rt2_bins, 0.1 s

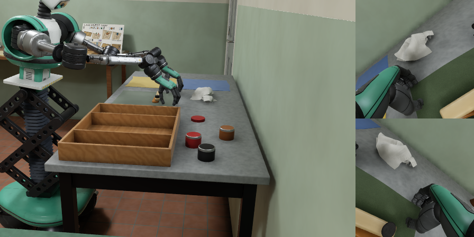R 684 -111 857, 1 6 -100, 100 1 1, 37, tips 15 20 125, 21 72 125, 4 73 125, -13 73 121, -27 76 109. L 683 106 855, 0 -6 -100, -100 -1 0, 37, tips 15 -21 124, 21 -73 125, 4 -73 125, -12 -73 122, -28 -76 109. Base. Camera 841 -1762 1325, -6 95 -32, 100 8 3

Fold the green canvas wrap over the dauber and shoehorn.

0 128 128 127 128 128 128 156 128 128 128 128 128 128 128 128 128 128 128 128 128 128 128 128 128 128 128 128 128 158 128 128 128 128 128 128 128 128 128 128 128 128 128 128 128 128 128 128
